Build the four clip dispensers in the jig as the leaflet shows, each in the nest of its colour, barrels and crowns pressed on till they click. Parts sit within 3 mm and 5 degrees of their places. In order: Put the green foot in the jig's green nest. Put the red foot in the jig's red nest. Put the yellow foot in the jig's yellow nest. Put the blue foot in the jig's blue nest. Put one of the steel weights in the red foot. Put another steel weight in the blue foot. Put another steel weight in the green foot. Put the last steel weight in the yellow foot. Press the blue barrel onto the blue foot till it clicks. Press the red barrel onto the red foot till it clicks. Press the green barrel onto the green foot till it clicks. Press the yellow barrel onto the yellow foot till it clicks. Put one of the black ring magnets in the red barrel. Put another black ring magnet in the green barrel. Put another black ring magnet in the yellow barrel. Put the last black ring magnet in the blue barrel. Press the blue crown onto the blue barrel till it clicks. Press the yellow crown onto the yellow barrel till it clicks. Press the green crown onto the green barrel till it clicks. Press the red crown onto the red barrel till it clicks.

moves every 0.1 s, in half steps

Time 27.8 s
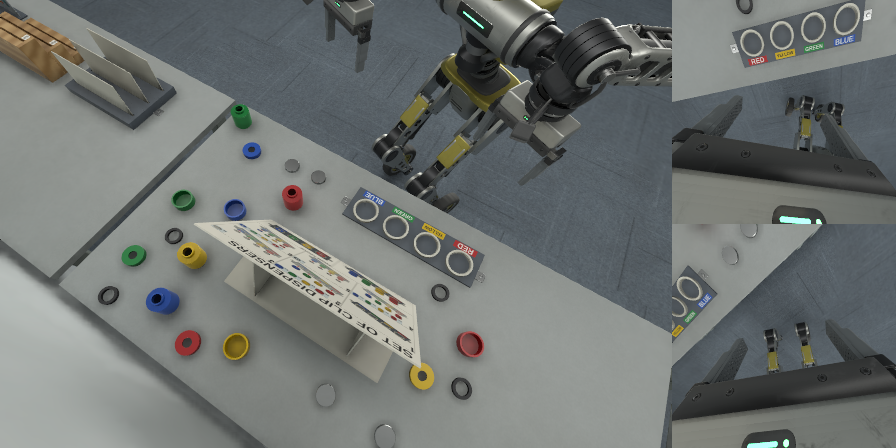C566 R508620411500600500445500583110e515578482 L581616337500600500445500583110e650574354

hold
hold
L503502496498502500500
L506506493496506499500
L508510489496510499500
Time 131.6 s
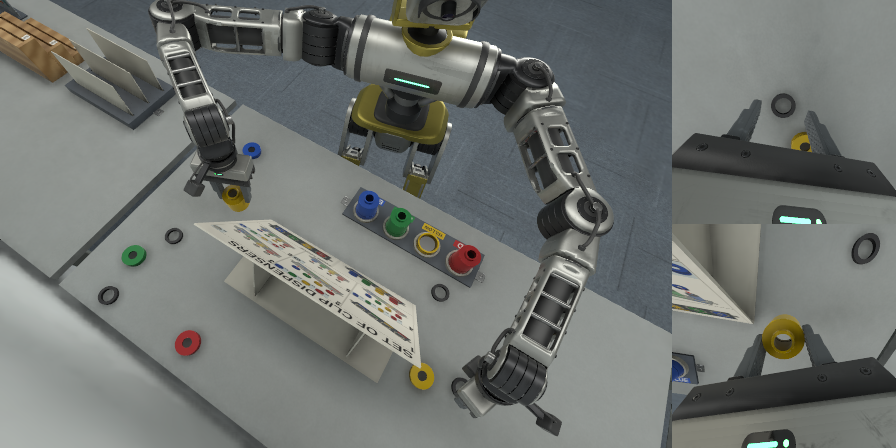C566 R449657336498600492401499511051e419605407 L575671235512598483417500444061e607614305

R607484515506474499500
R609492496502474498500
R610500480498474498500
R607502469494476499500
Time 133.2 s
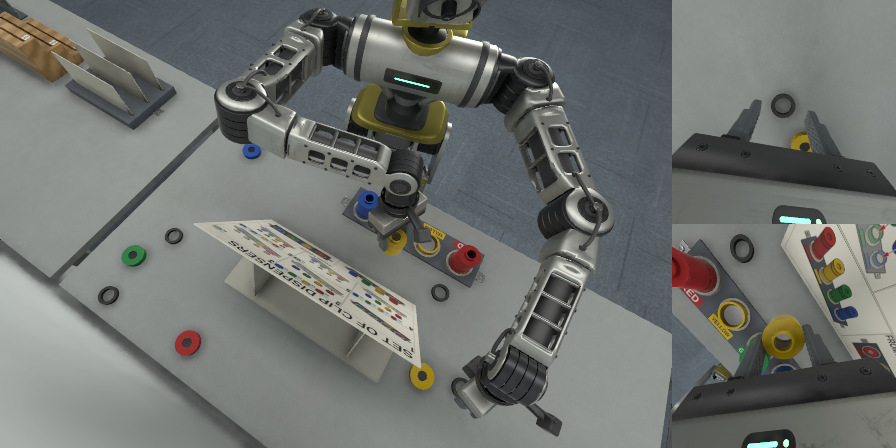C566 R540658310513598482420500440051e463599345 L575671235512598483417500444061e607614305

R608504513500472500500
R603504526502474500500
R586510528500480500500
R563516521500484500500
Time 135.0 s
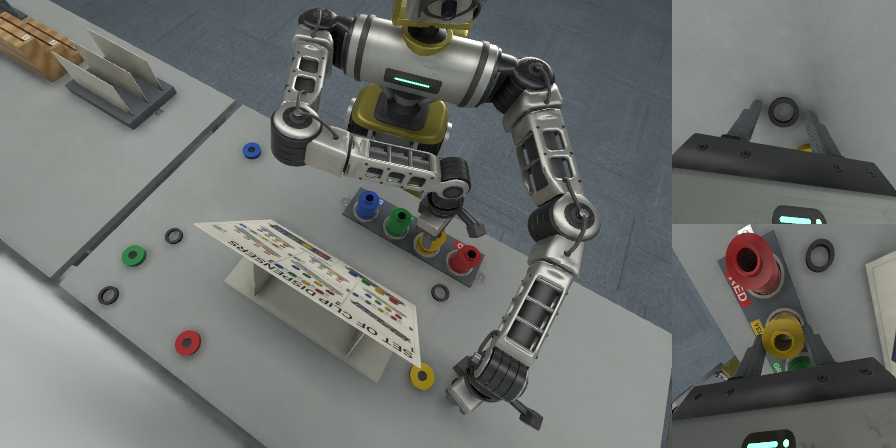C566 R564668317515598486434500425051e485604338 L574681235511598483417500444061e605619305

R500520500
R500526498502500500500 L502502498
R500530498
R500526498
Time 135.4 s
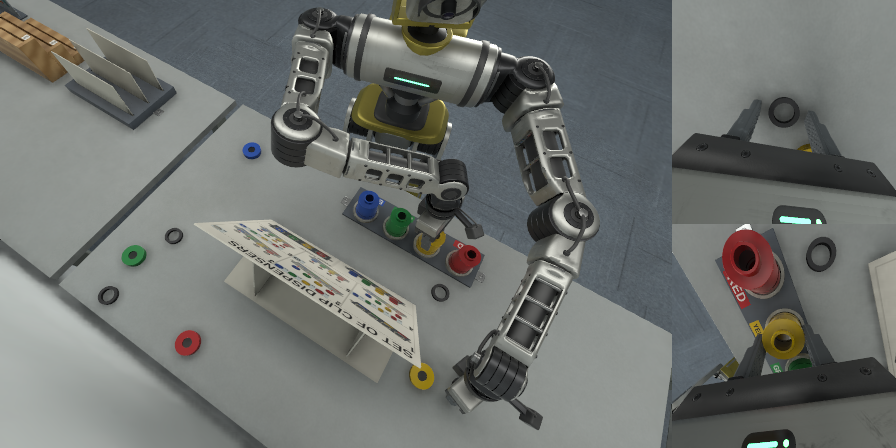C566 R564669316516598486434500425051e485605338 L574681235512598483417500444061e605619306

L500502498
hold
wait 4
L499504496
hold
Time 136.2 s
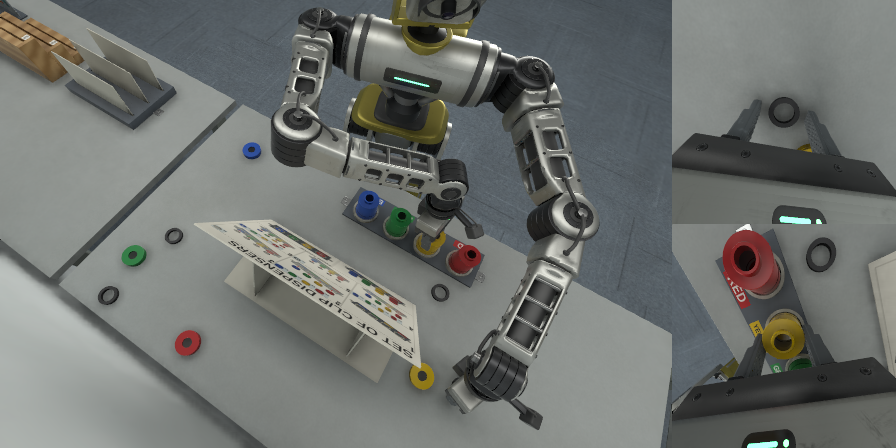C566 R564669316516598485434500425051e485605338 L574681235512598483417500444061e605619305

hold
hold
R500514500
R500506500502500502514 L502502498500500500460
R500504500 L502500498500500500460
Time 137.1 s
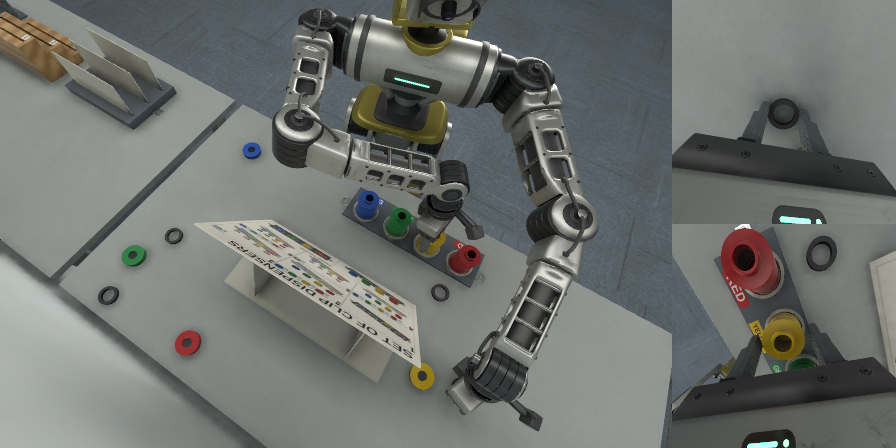C566 R564669316515598486434500425065e485605338 L574682234511598483417500444040e605619305

R496448501500502500500 L503460523
R481444510504512501500 L506454550
R463452521505524503497 L509460575
R449470528505534505500 L512466590
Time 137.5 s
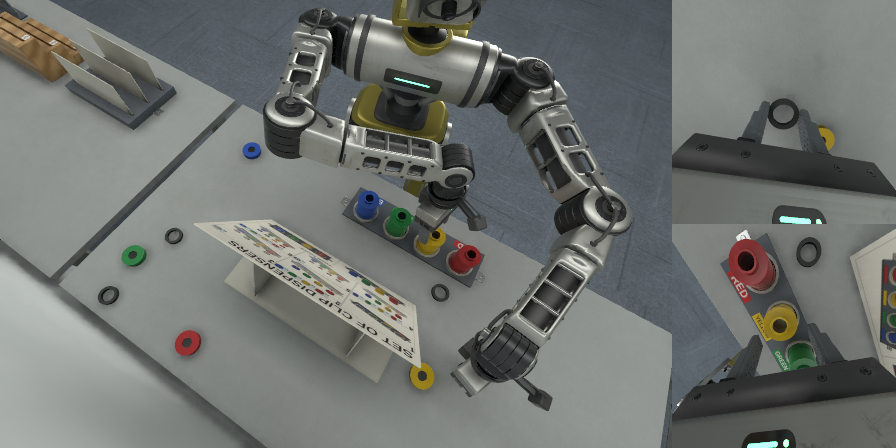C566 R560658319513598487427500431065e482599339 L576673244512598482417499444040e618615307

R442484533507536506500 L513468595
R440492534507536506500 L511468594
R437494536509536506500e458480516 L511468594
R437496536509536506500 L511468594
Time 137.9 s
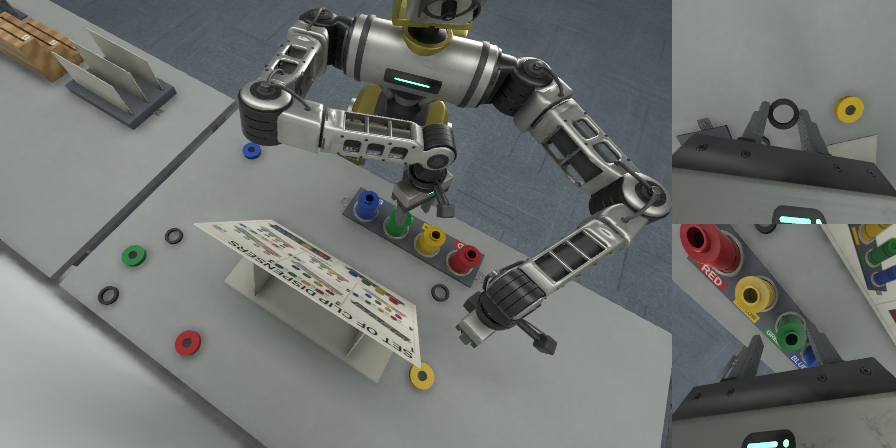C566 R547656326506599489411500454062e472595342 L578666265511598482417499444040e633612313

R439498536509536504500 L511470594
R439500536507536504500 L511468594
R439500536508536502500 L511468592502500498500
R439500536510536502500 L511470592
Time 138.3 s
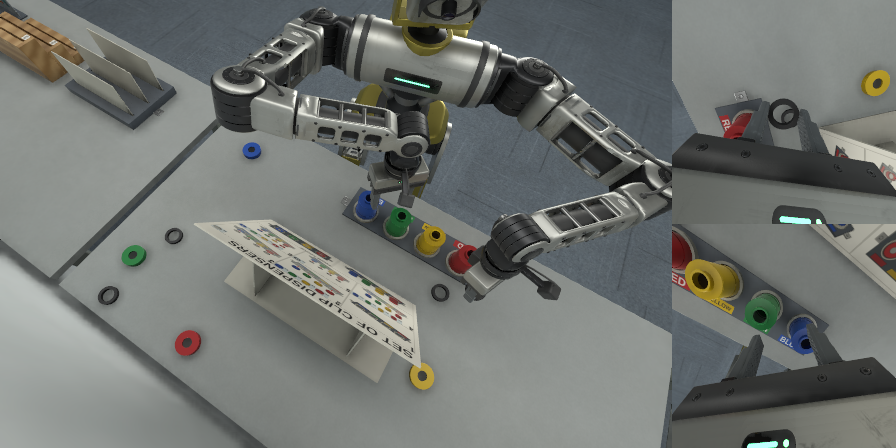C566 R534655334502600494402500480062e461593347 L581659285512598482417500444040e642610318

R437500536510536502500 L511472592
R438500534510536502500 L510482580
R438500534510536500500e442496541 L508494561
R438502532508536500500 L503504535
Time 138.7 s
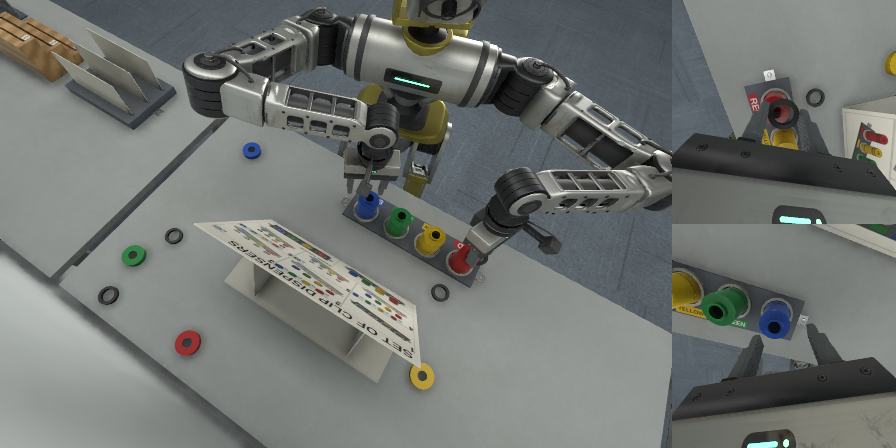C566 R522655341500600500400500504062e449593355 L583655301512598482417500445040e647609322

R438500530508536500500 L501508515
R437500528508536500500 L499506504
R437500528509536498500
R437500526509536498500
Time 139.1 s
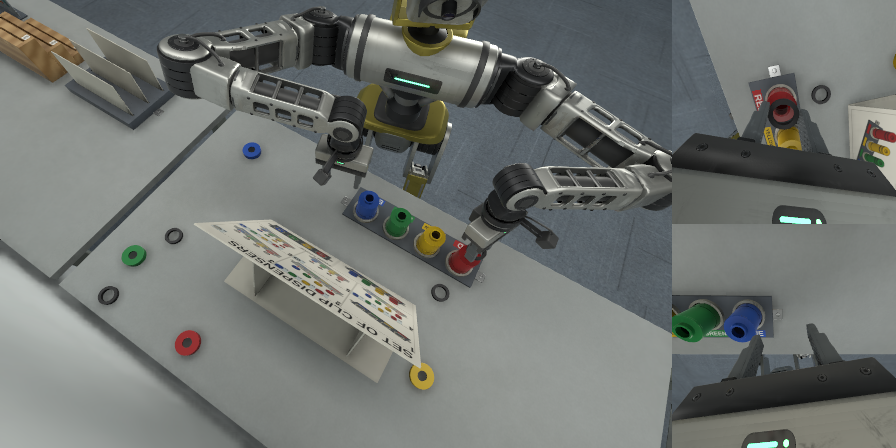C566 R506655348503600506406500534062e436594367 L583656304512598483417500444040e648609322

R436500523509536498500
R436500521509536496500e453512576
R436500521507536495500e458512581
R435500519507536495500e464516582
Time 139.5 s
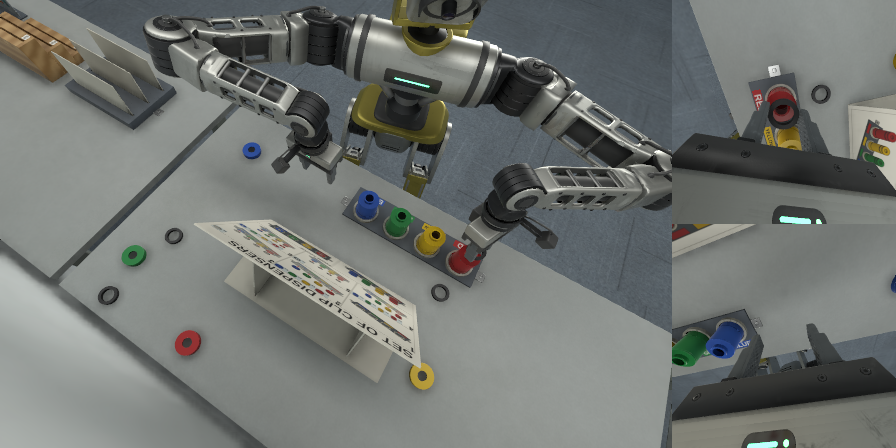C566 R492655353508599511419500558062e426597383 L583656304512598483417500444040e648609322

R436500515507536495500
R434500513507536495500
R434500513507536495500
R434500511505536495500
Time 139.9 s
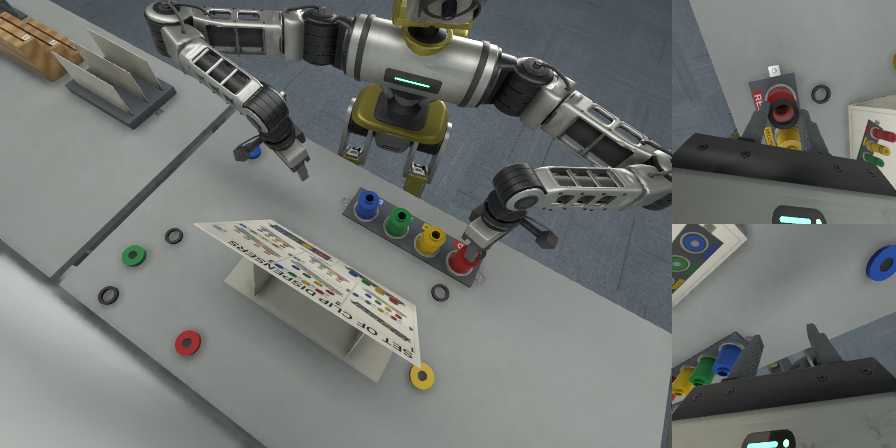C566 R478655356516598512438500578062e420602402 L583656304512598483417500444040e648609322

R435500509503536495500
R433500506504536493500
R434500504506536493500
R434500502504536493500
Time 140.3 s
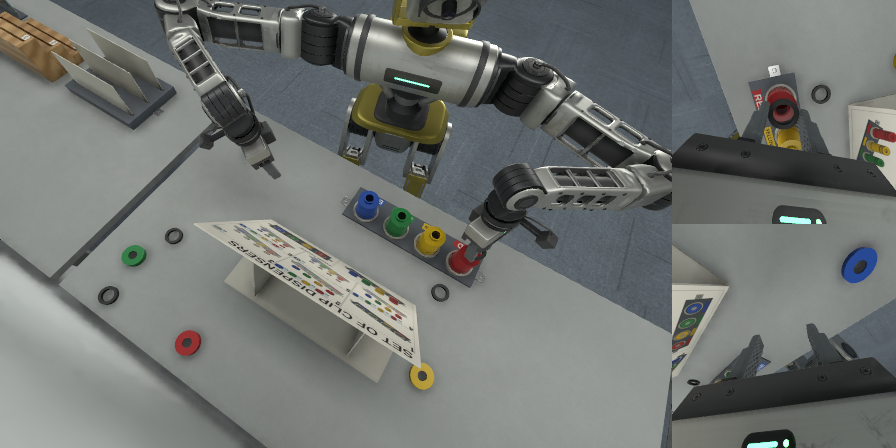C566 R464655358524596510462500592062e419607417 L583656304512598483417500444040e648609322

R434500500503536495500
R433498496501536494500
R435498490502536492500
R435500488502536492500
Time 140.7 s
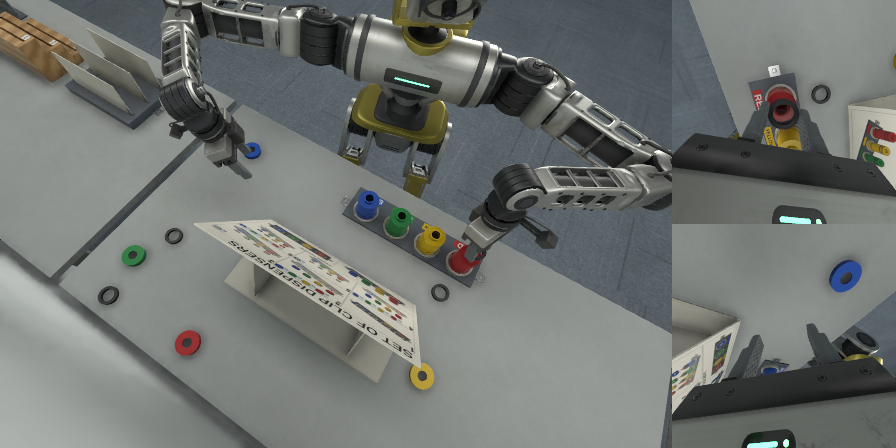C566 R449655357532595504488500599062e420609426 L583656304512598483417500444040e648609322

R434500484500536492500
R435500478499538494500
R436500474499538494500
R439498471498536491500
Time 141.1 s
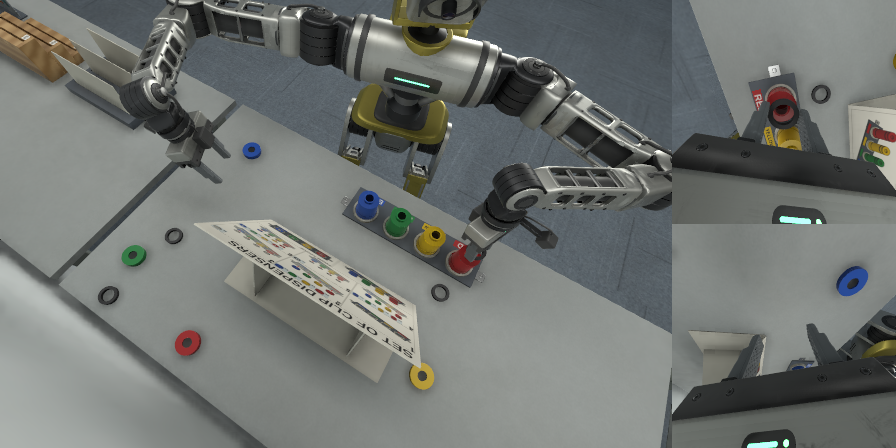C566 R435655352537593494516500599062e421610427 L583656304512598483417500444040e648609322

R439498469498536491500
R440500463497536493500
R442500457497536493500
R444500454495536493500
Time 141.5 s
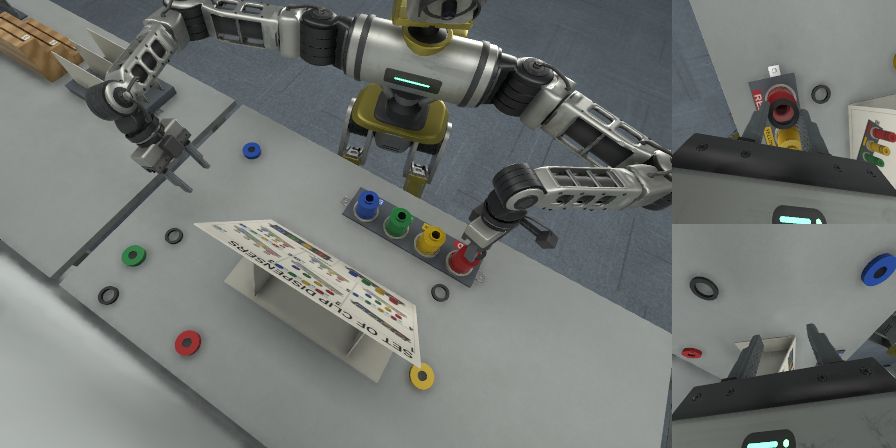C566 R422654345540590482542499591062e420610424 L583656304512598483417500444040e648609322

R447500452495536495500
R450498448495536495500
R450498445495536495500e499490467
R453500443493538494500e499488465
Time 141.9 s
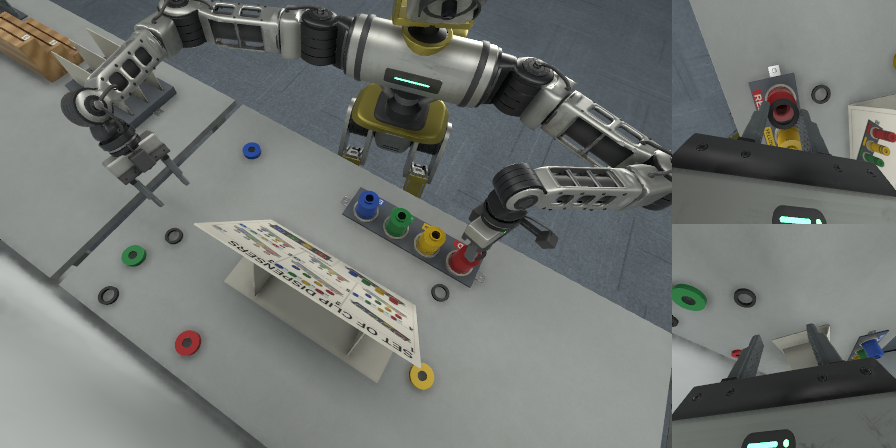C566 R411654334538587468565500576062e419608417 L583656304512598483417500444040e648609322

R455498441493538494500
R455498441493536494500
R458500440493536496500
R458500438493536496500
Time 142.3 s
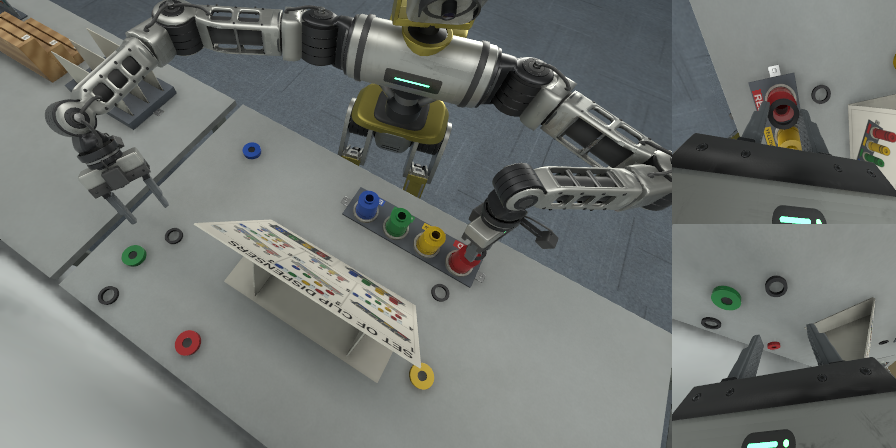C566 R401654321531584454583500555062e419607409 L583656304512598483417500444040e648609322

R460500436493536496500
R460502436492538498500
R460502438492538498500
R460504438490536498500
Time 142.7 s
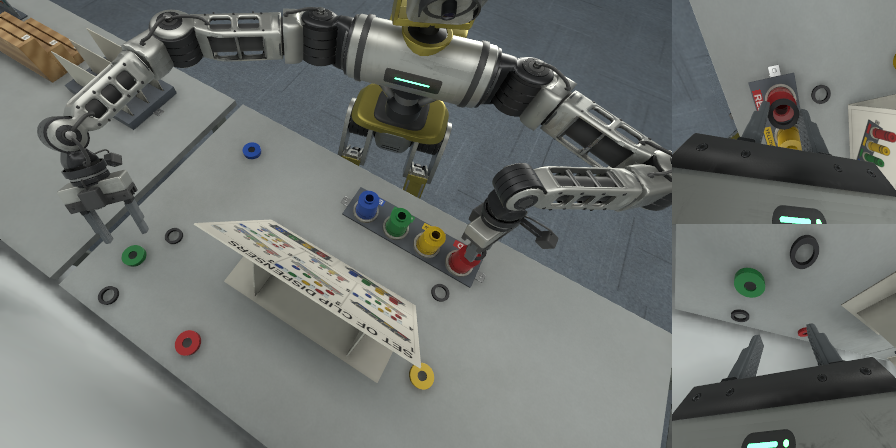C566 R392654307518580443595499530062e420607400 L583656304512598483417500444040e648609322

R458506438490536500500
R458510438492538500500
R459514440492538500500
R459520442492536500500
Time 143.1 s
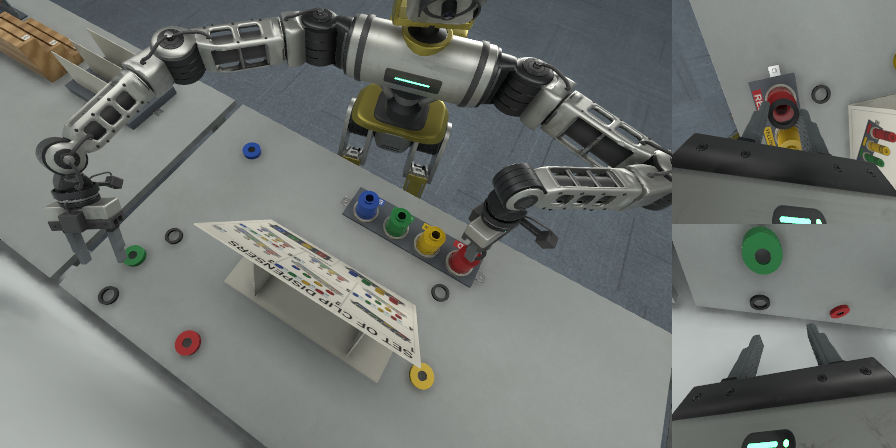C566 R383656294502576435600500503062e423609389 L583656304512598483417500444040e648609322

R459524444491536502500
R464534449491538502500
R468542458491536502500
R477544473491530502500
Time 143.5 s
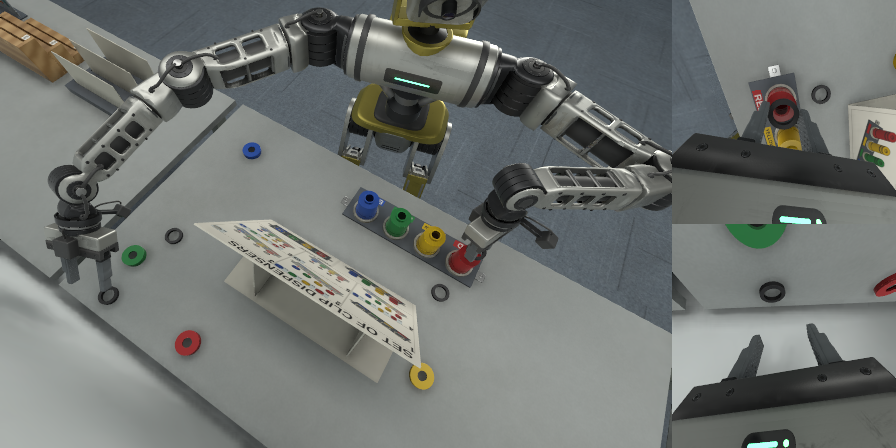C566 R376662284486573433598500479062e428614377 L583656304512598483417500444040e648609322

R485538485493524503500
R491526492497516504500
R496514497500508502500
hold
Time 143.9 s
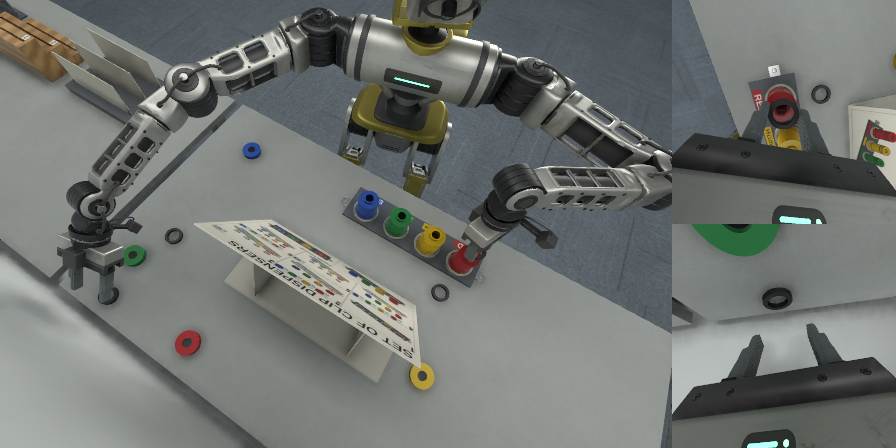C566 R373669281474570433593500464062e429616375 L583656304512598483417500444040e648609322

hold
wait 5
L500500502
hold
hold
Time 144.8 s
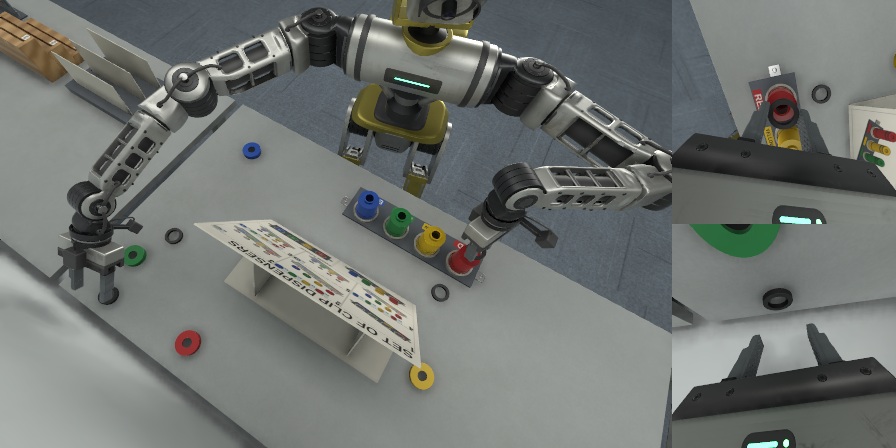C566 R373669281474570433593500464062e429616375 L583656304512598483417500444040e648609322

hold
R502522498 L502512502
R503544496 L504524503
R501552496 L504526501
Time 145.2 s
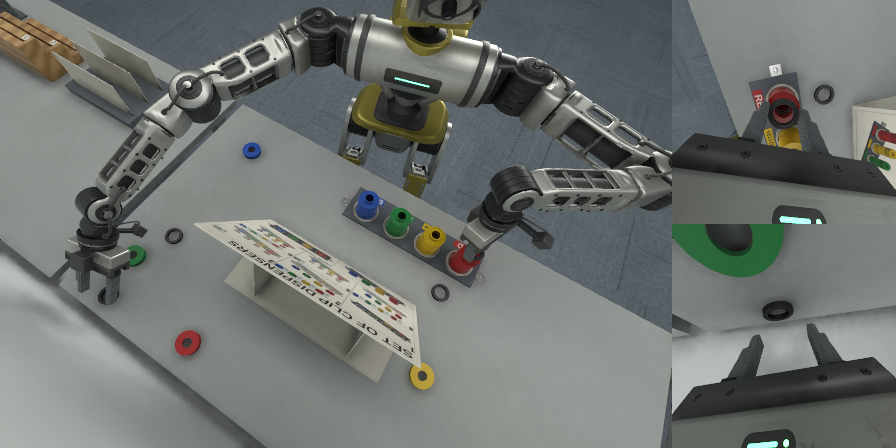C566 R373675280474570433593500464062e430619373 L584659304512598483417500444040e648610323

R500542500 L502520500500500502500
R500528502 L500516500
R500514500 L500512500
L500510500
